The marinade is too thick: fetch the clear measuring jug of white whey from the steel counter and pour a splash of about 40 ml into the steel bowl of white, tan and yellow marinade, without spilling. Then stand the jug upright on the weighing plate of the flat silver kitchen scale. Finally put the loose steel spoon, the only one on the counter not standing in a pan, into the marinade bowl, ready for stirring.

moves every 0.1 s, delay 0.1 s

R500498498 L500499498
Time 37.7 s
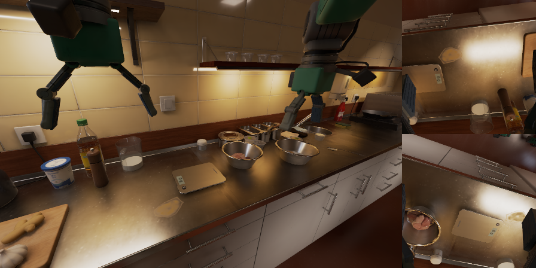C522 R564531342500600500414500449116e534463263 L464518308500600500414500449116e433469229 E470522

B501497496
B505489487
B509478474
L504499503 B512467461
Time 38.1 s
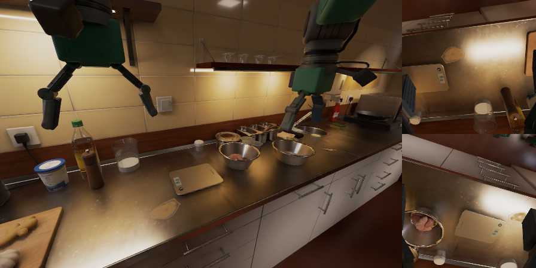C521 R565530342501600500414501449116e537463265 L465518308501600500414501449116e436469231 E470521

B515458450
B519450441
B521444433
B521441428
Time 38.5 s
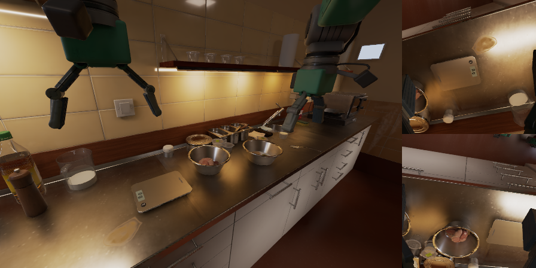C522 R566531343501600500414500449116e538462266 L466518309500600500414500449116e437469231 E470522

B521440426
B521440427
R498497496 B521442429
B519447434
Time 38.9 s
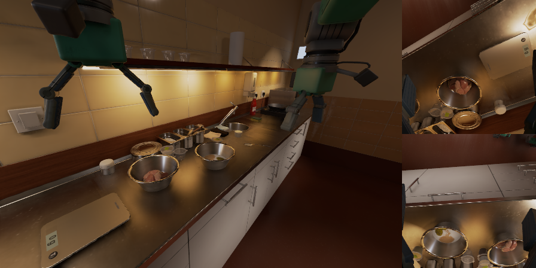C522 R564532341500600500414500449116e535463263 L465518308500600500414500449116e434468229 E470522

B517453442
B515460452
B512469463
B508480475
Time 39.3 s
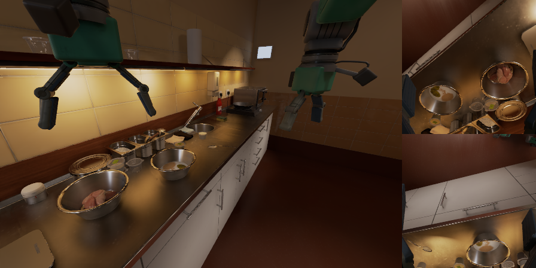C522 R563532341500600499414499449116e532463260 L464518307499600499414499449116e431468227 E470522

B504491488
hold
hold
hold
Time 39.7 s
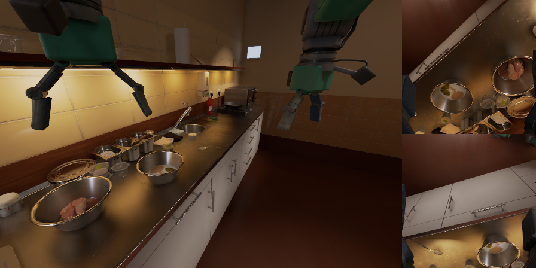C522 R562531340500600500414500449116e532463260 L463518307500600500414500449116e430468227 E470522

hold
hold
hold
hold
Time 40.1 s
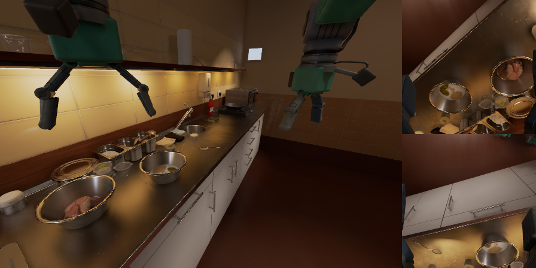C522 R564531342500600500414500449116e535463263 L465518308500600500414500449116e434469229 E470522

hold
hold
R498498498 B500500500
R499498498 L499499498 E512502
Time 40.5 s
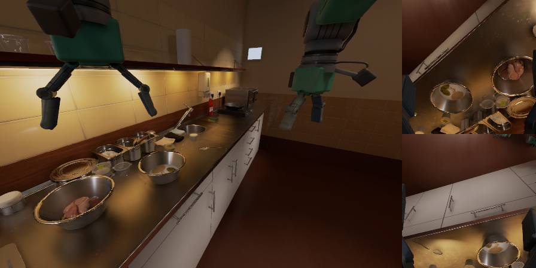C522 R564532342500600500414500449116e534463263 L464518308500600500414500449116e433469229 E470522

E538507
E571514
E603520
E626524
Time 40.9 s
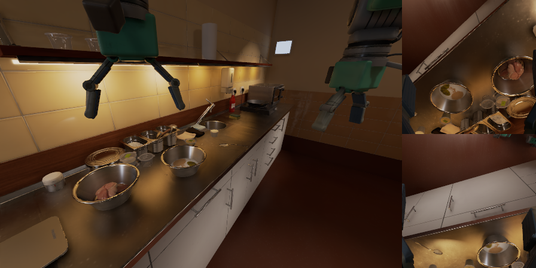C524 R591530323500600500404500472116e542462254 L486517315500600500404500472116e436467246 E484524

E638526
E637526
E622523
E596518
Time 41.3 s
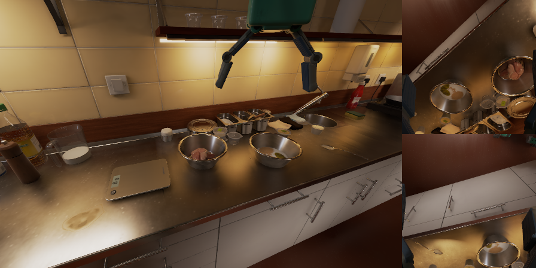C531 R629528258500600499405500530116e551459228 L538515310500600500405500530116e458465280 E518531

E561512
hold
hold
hold
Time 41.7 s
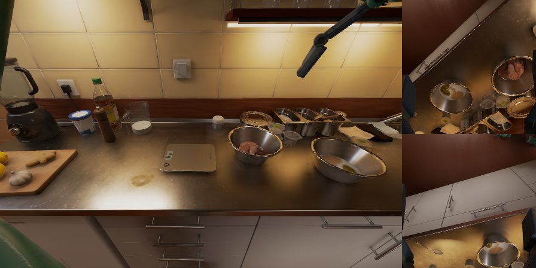C533 R633527231500600500413500549116e550458218 L554514301500600500413500549116e470464288 E530533

hold
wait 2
L493500504500498500464
L486503509500496499500
L477506517500493499500
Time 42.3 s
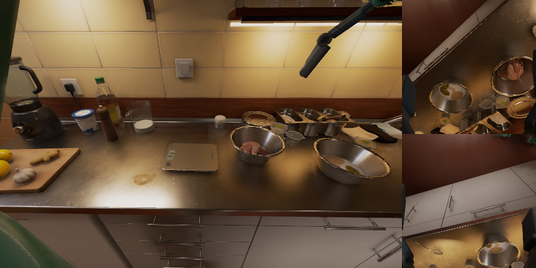C533 R633527231500600500413500549116e550458218 L553514302500600500412500548116e467463289 E530533

L469508524501489499500
L461510531501486498500
L455513535501484498500e462496513
L452515538500483498500
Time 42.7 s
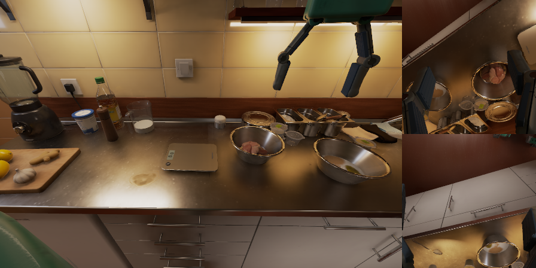C533 R633527231500600500413500549116e550458218 L539519313502600501405502532080e452460293 E530533

L452515539500483498500
L452514538501483499500
L452514538501482499500e468501507
L453515538501482499500e468503509
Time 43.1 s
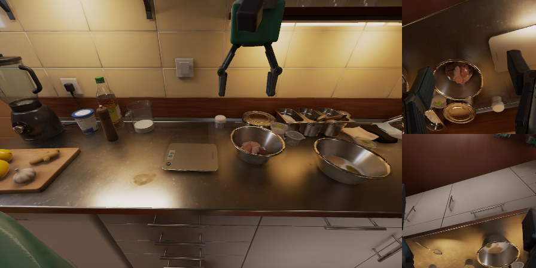C533 R633527231500600499413500549116e550458217 L519526330504600502400504506080e437460296 E530533

L452515538501483499500e470505508
L452515538502483499500e472506506
L453515538502483498500
L453514538501483498500
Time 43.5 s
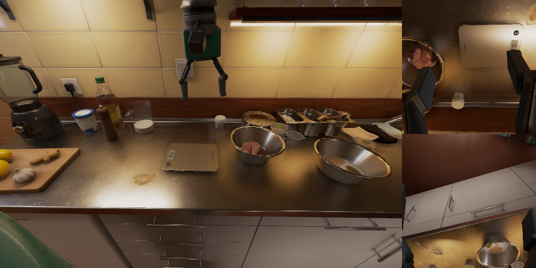C533 R633527231500600499413500549116e550458217 L498534347506600505402507479080e423463299 E530533

L453514538501482499500
L453515538501482499500e481509509
L454514539502483499500e481511511
L453514539502483499500e484511511
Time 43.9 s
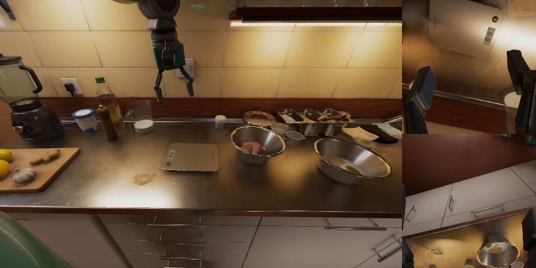C533 R633527231500600500413500549116e551458217 L477541364508599507412510454080e413467302 E530533

L453515538501482499500e487511511
L454514538501482499500e489512513
L454514539502483499500e490513514
L454514539502483499500e491515515
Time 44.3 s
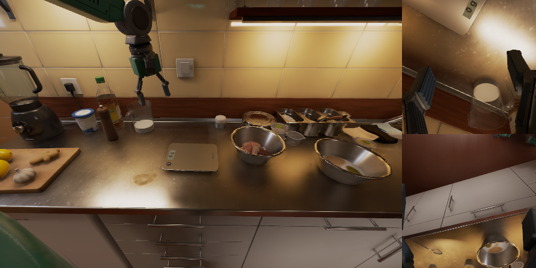C533 R633527231500600499413500549116e551458217 L457549381508599510427513433080e407472307 E530533

L454514538502482499500e492516517
L454514538502482499500
L454513538501483498500
L456514537501485499500
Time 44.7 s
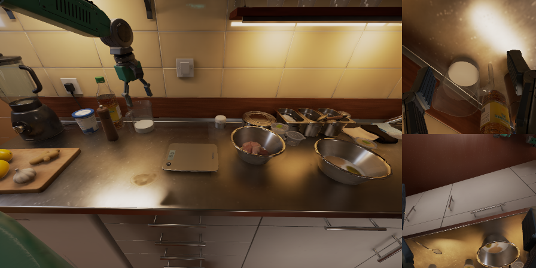C533 R633527230500600499413500549116e551458217 L436556398508599513448515416080e403480315 E530533

L459515535502488499500e496525522
L464514530502492500500e495526521
L470513524501495500500
L479509517
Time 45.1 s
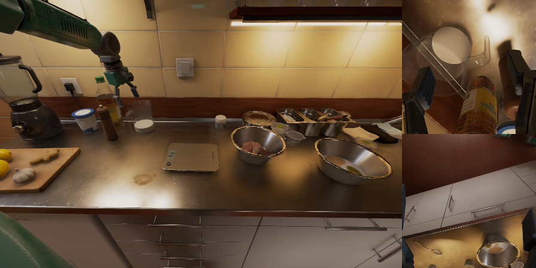C533 R633526230500600499413500549116e551458217 L419563412507599515462516409080e401490323 E530533

L488505511
L495501504
hold
L501497498
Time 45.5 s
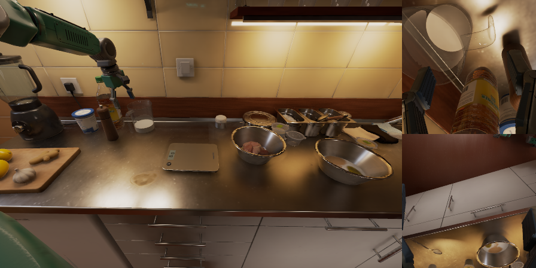C533 R633527230500600499413500549116e552458216 L414567417507599515463517409080e401493325 E530533

hold
hold
hold
L501497498
L501496497
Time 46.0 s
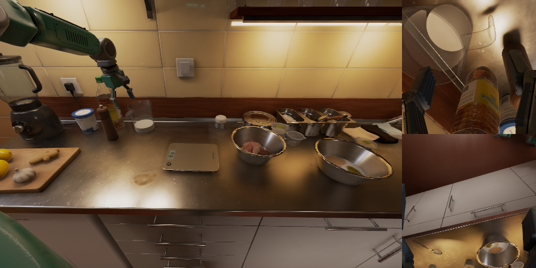C533 R633527230500600499413500549116e552458217 L414566417507599515463517409080e401493325 E530533

L501496497
hold
hold
L504501494500498500500
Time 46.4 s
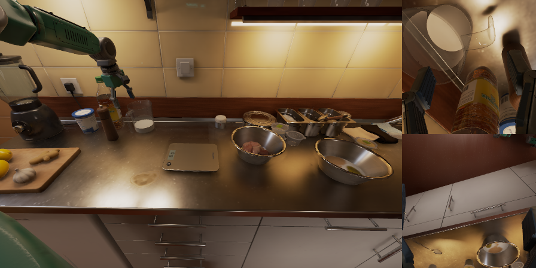C533 R633527230500600499413500549116e552458217 L414566416507599516463517409080e401493325 E530533

L507506490500496500500
L505515492
L502524496501499500500
L501528498
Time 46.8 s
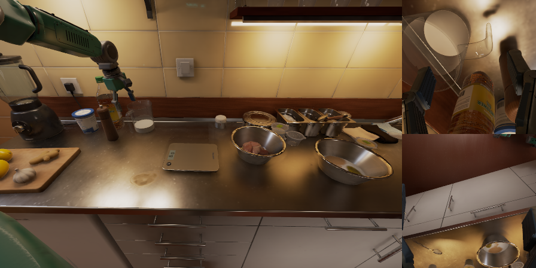C533 R633527230500600499413500549116e551458217 L416571414506599516466517407080e401493325 E530533

L500525498e498512508
L500520498e498511507
L500514498500500500460e500509506
L501507498500500500460e501506505
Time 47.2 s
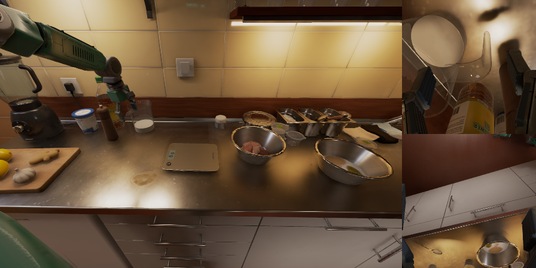C533 R633527230500600499413500549116e551458217 L416583414506598516467517407080e401496327 E530533

L501500498500500500460e500504503
hold
hold
L500498498500500500460
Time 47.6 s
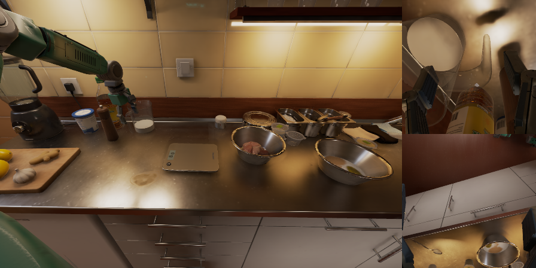C533 R633527230500600499413500549116e551458217 L416584414506599516467517407053e401497327 E530533

L500498499501500500490
L500498499501500500490
L500497499501500500490
L501491499
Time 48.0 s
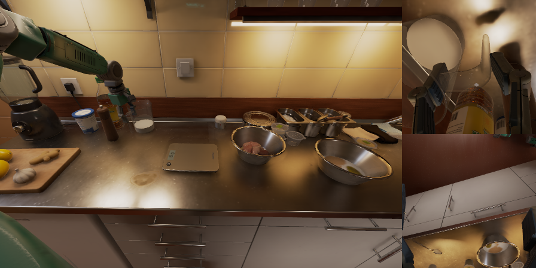C533 R633527230500600499413500549116e551458217 L416584414506599516466517407049e401497327 E530533

L501483498
L504472497
L507463495
L513459493
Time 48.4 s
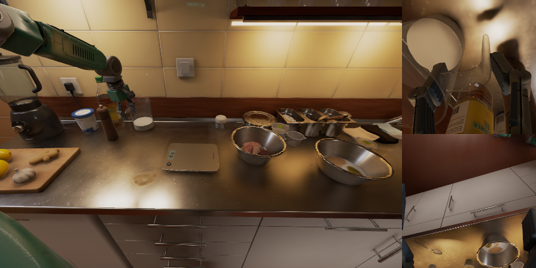C533 R633527230500600499413500549116e552458216 L417577413506599515466516407049e402492324 E530533

L519459491
L524462488501502500500e507485491
L527465485501506500500e504487490
L532472480501513499500
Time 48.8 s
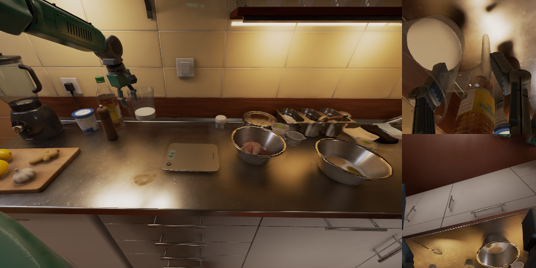C533 R634527230500600499413500549116e552458216 L425561410506599515464516408049e405484319 E530533

L536481476501519499500
L538489474501523500500
L538494474501525500500
L539497475501526499500e498501500
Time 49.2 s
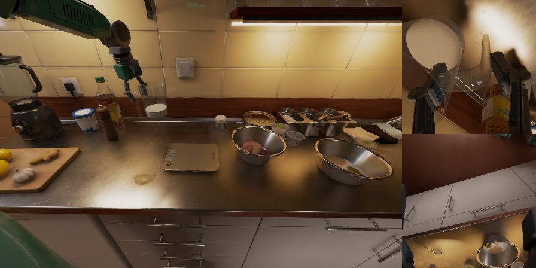C533 R633527230500600499413500549116e552458217 L441555400510599513438517423049e406480315 E530533

L540497476501526499500e499503504
L541497478500525499500e504503506
L542497479500525499500e509503508
L544497479501526499500e512503509
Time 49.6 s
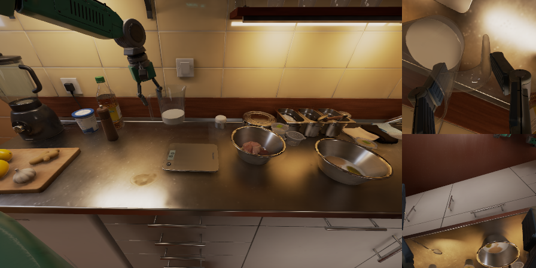C533 R633527230500600499413500549116e551458217 L459555391514599507413516453049e407480317 E530533

L546497479501526499500e515503510
L547497479501525499500
L548497481501525498500
L549496482500525498500
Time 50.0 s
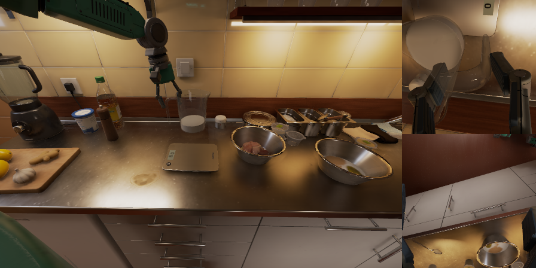C533 R633527230500600499413500549116e551458217 L479555383516599502402516490049e416480321 E530533

L549497482500524499500
L549497481500523499500e529507513
L549497481500523498500e530509513
L548497482500522498500e533509511
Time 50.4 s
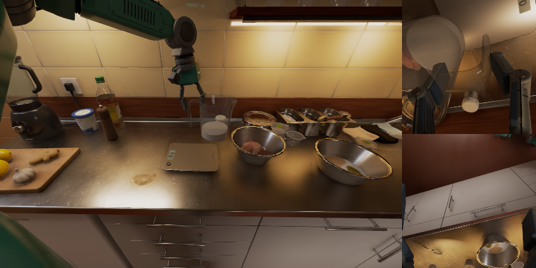C533 R633527230500600499413500549116e551458217 L500555375515599495405516526049e429483326 E530533

L547497483501521499500e536509510
L543497484501519499500
L537497486500516498500
L527497489500512498500
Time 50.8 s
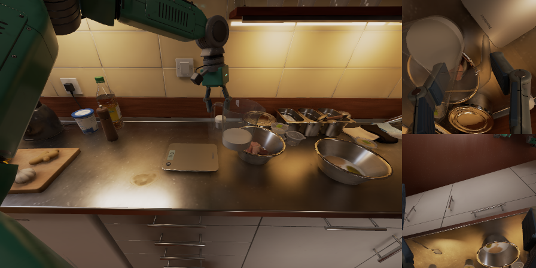C533 R633527230500600499413500549116e550458217 L520555369513599491418516554049e443485328 E530533

L517497493500508499500
L507498496
hold
L499497499
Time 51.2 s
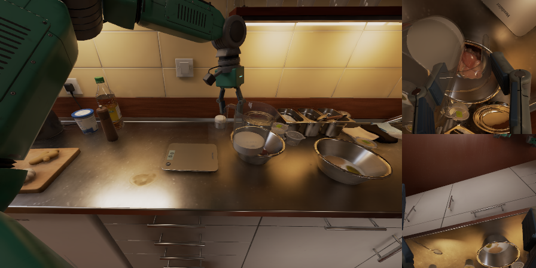C533 R633527230500600499413500549116e550458217 L526555367513599490424516562049e447486329 E530533

L499496499499500498500
hold
L499497498499500499500
hold
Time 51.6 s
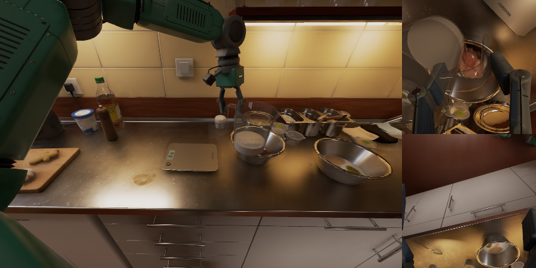C533 R633527230500600499413500549116e550458217 L526555367514598489424517562049e447486329 E530533

B502496502
B505488504
B509480507
B513472510
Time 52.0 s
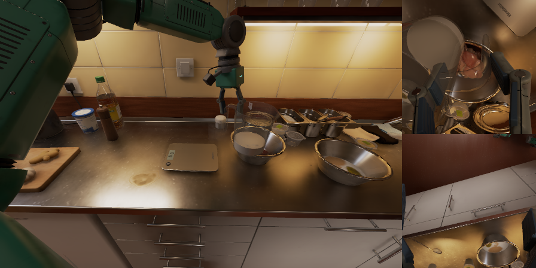C533 R633526230501600499413501549116e554458216 L527555367514598489424518562049e450486328 E530533

L507497496 B517465512
B520458514
B523453517
B525448519
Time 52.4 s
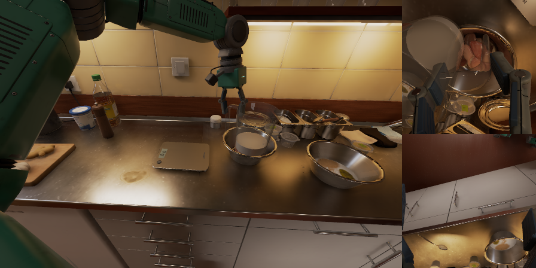C533 R634527229500600499413500549116e557458216 L528555366513598489424517562049e452486327 E530533

B527444520
B529442521
B530440522
B531438522
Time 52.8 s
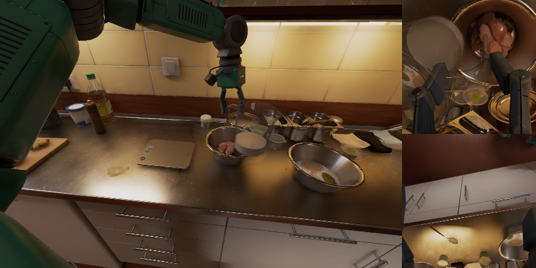C533 R634527230500600499413500549116e555458217 L527555367513598489424517562049e451486328 E530533

B530438522
B529439522
B528442521
B527445519
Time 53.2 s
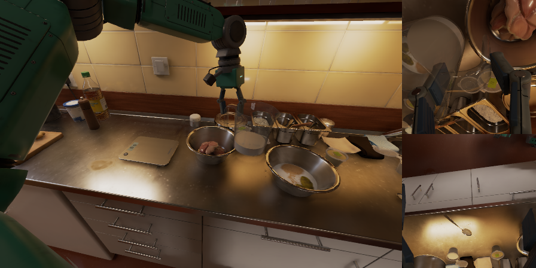C533 R633527230500600499413500549116e553458217 L526555367513599489424517562049e449486328 E530533

B524450517
B522456516
B519462514
B515468511
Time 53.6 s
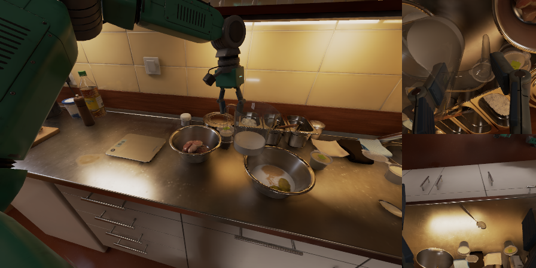C533 R633527230499600500413500549116e550458217 L526555367513599489424517562049e447487329 E530533

B511476509
B508484506
B504492503
hold
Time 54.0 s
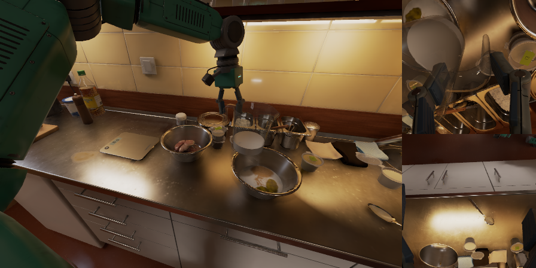C533 R632527231500600499413500549116e547458218 L525555367513599489424517562049e444487330 E530533

hold
hold
hold
hold
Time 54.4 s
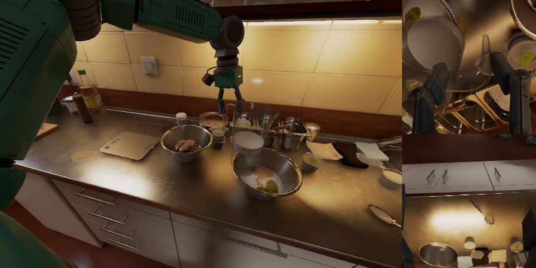C533 R632526230500600499413500549116e550458217 L526555367514598489424518562049e447487329 E530533

hold
hold
hold
hold
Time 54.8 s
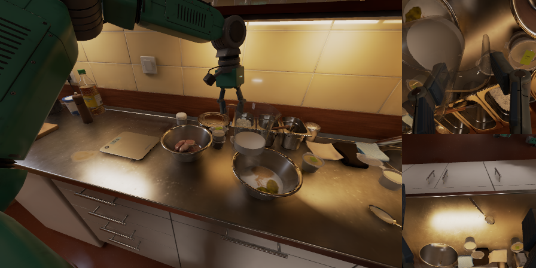C533 R633527230500600499413500549116e550458217 L526555367513599489424517562049e447486329 E530533

hold
L498496499501500501500
L496494499502500503500
L493491499504500505500
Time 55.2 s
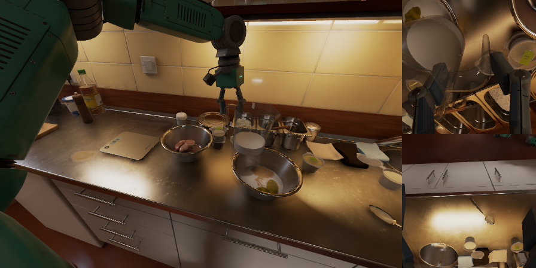C533 R633527230500600499413500549116e550458217 L526554367511599490423515562049e448485328 E530533

L491489499506500506500
L490488499508500509500
L490487499509500511500
L494487498510500512500
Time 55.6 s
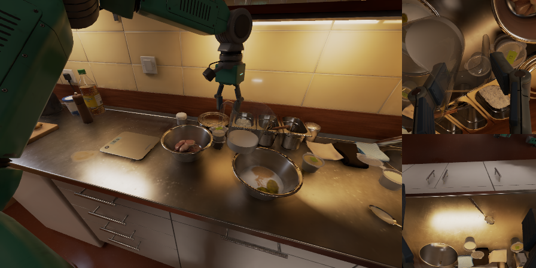C533 R633527230500600499413500549116e550458217 L522551367499600501423498563049e452480322 E530533

L498488497510500512500
L501489496510500513500
L504490495511500512500
L505492494511500512500e529498484
